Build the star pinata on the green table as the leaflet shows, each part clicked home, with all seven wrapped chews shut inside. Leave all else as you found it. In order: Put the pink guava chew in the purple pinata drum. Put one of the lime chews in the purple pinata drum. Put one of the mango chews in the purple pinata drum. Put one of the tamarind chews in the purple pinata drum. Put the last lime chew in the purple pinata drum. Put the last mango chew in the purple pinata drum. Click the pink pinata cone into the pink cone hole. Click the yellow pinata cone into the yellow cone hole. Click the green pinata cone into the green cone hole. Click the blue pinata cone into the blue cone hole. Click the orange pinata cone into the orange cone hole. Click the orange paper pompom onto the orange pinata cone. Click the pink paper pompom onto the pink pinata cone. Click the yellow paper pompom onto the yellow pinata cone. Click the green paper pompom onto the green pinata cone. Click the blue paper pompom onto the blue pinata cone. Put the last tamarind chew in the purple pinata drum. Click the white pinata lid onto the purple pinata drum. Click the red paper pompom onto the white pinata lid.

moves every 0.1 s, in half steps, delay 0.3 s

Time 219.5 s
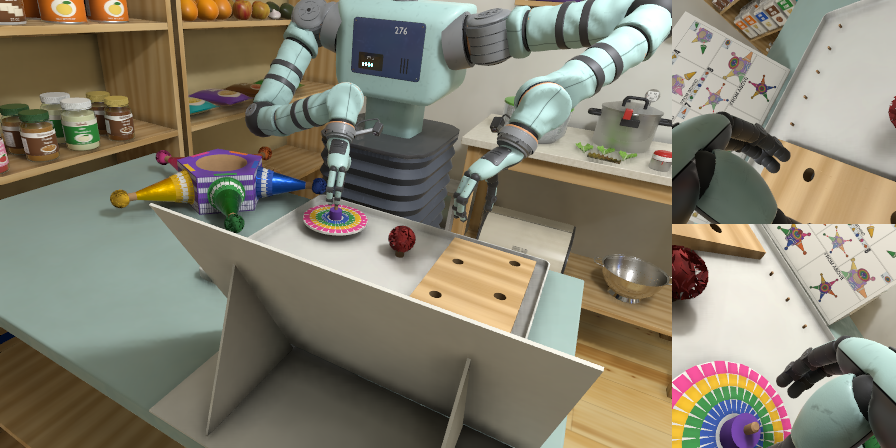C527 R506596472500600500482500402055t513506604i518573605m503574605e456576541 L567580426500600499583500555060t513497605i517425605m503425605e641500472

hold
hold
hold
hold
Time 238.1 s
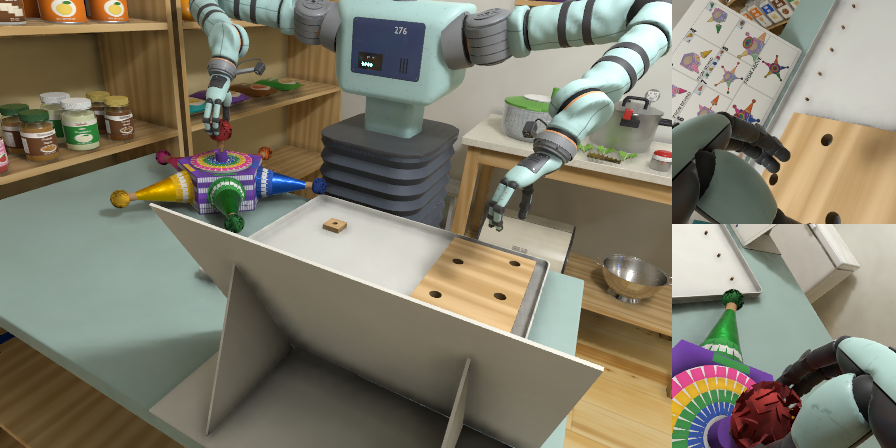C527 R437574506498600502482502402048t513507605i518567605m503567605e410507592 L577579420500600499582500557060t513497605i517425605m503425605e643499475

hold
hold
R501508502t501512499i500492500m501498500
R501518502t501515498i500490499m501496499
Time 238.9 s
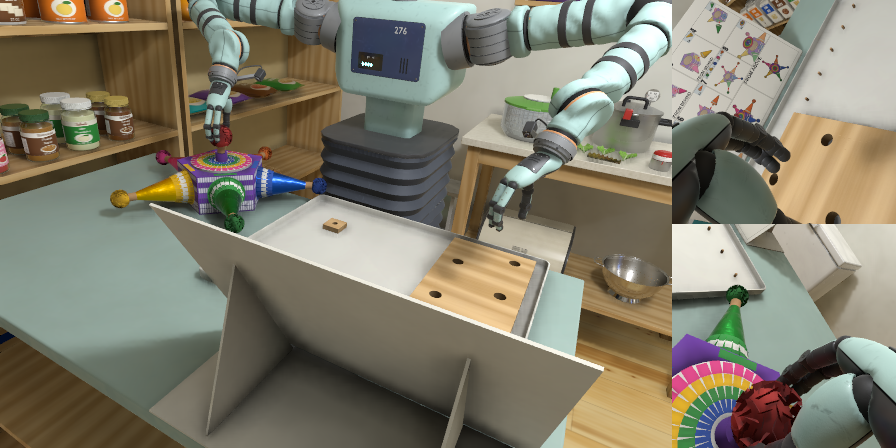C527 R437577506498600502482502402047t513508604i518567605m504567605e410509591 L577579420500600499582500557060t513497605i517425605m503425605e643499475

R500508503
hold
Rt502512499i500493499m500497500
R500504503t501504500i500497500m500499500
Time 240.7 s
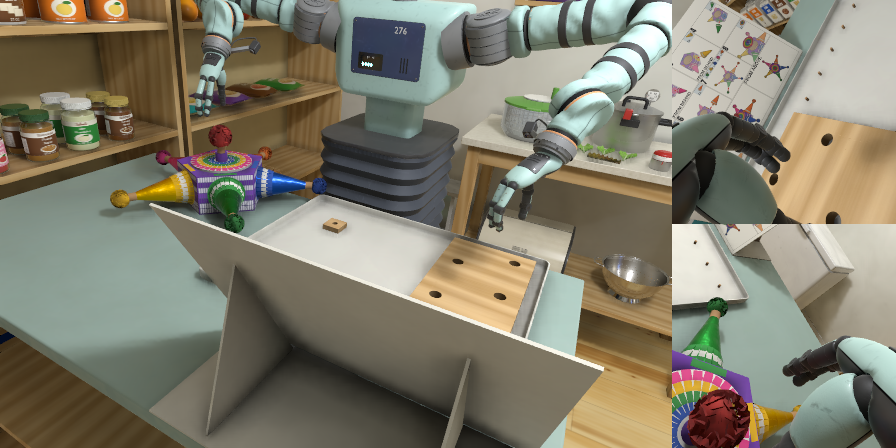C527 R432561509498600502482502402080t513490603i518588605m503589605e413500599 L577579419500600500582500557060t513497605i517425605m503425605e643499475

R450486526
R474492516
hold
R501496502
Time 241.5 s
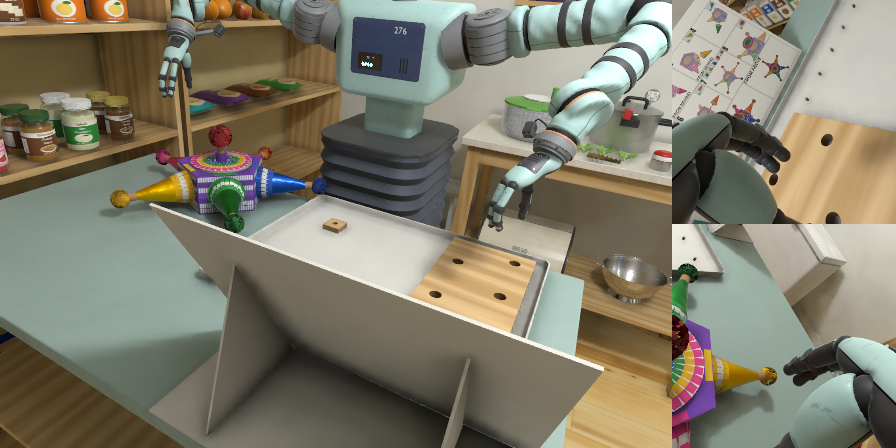C527 R411556519498600502482502402080t513490603i518589604m503589605e420494613 L577579420500600500582500557060t513497605i517425605m503425605e643499475

hold
hold
hold
hold
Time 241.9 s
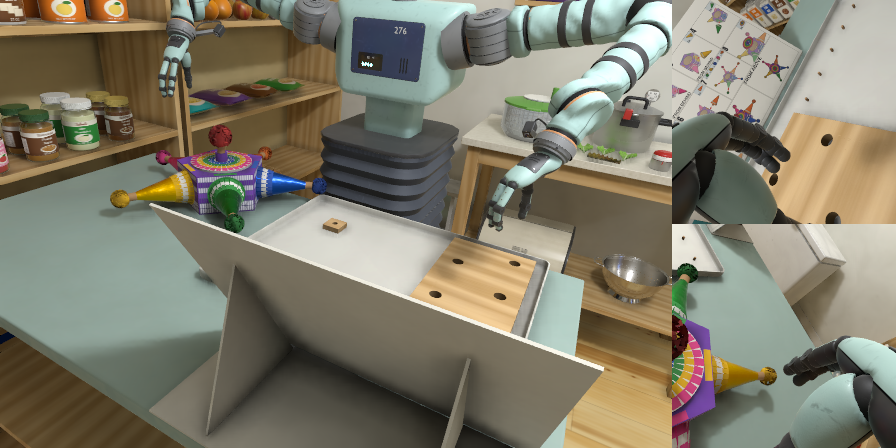C527 R411556519498600502482502402080t513490603i518589604m503589605e420494613 L577579420500600499582500557060t513497605i517425605m503425605e643499475

hold
hold
hold
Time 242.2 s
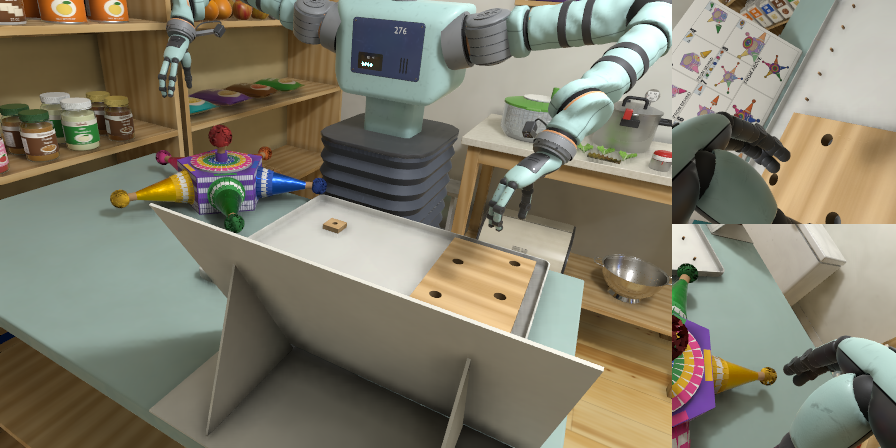C527 R411556519498600502482502402080t513490603i518589604m503589605e420494613 L577579420500600499582500557060t513497605i517425605m503425605e643499475

hold
hold
hold
hold
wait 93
done
